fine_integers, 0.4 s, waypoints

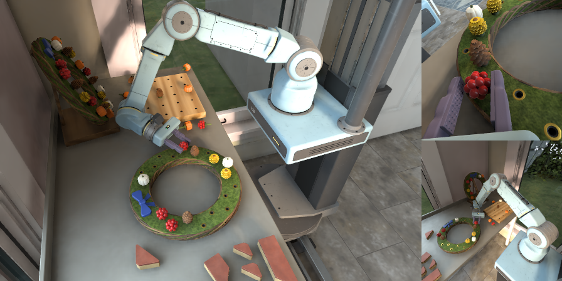R 504 94 45, -61 73 -30, 77 64 0, 33. Base. Camera 644 758 724, -25 -68 -69, -94 34 0
50388,9383,4530,-8093,-17385,-5956,3314,0,0,0

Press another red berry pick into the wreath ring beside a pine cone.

50466,9511,4651,-8121,-17482,-5953,4443,4,6,0
